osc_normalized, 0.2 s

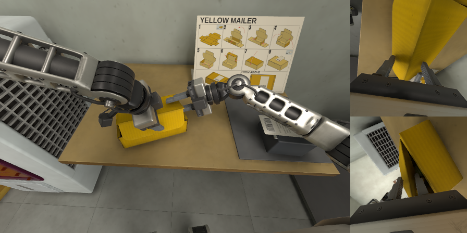R 454 -34 97, 13 91 -39, -29 -34 -89, 32. L 406 18 105, 37 -27 -89, 93 18 33, 70. Base. Head -6 50. Camera 117 -8 442, 64 -7 -77, -11 -99 0

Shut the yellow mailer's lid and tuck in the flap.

[0.031, -0.188, 0.064, -0.177, -0.040, 0.071, 0.42, -0.010, 0.000, -0.008, -0.006, 0.031, -0.003, -0.36, 0.000, 0.000, 0.000, 0.000, 0.000]
